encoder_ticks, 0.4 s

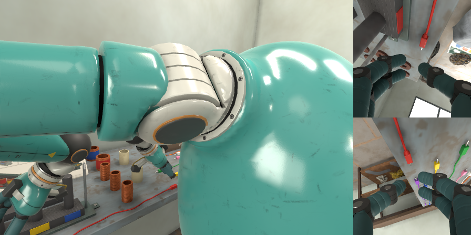R joints 113 4 -108 93 105 -93 118, 307 -19 81, 10 -65 -75, 96 -14 25, 16, tips 0 -17 146, 12 16 146, -12 16 146. L joints 56 88 -77 140 -141 99 -97, 314 441 85, 26 61 -75, -94 -4 -35, 16, tips 0 17 145, 12 -16 146, -12 -16 146. Torso joints 482. Base. Camera -168 411 411, 71 -67 -21, -68 -73 5
3334,2092,824,3106,3237,987,3394,16,0,-17,146,12,16,146,-12,16,146,2683,3052,1170,3646,448,3176,949,16,0,17,145,12,-16,146,-12,-16,146,482,0,0,2048

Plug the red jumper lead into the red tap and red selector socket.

3316,2058,798,3072,3230,988,3455,17,0,-18,146,12,16,146,-12,16,146,2667,3013,1141,3625,396,3198,926,16,0,17,145,12,-16,146,-12,-16,146,482,0,0,2048
